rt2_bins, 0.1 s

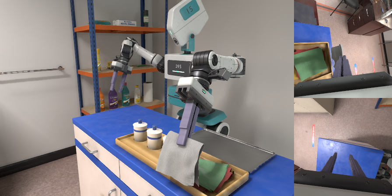R 467 -226 136, 35 1 -94, -94 -2 -35, 50. L 716 572 150, 58 22 -79, 81 1 59, 3. Base. Camera 1114 934 404, -59 -77 -24, -79 61 -1

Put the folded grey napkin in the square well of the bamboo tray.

0 128 128 128 128 128 128 156 128 128 124 127 127 129 255 128 128 128
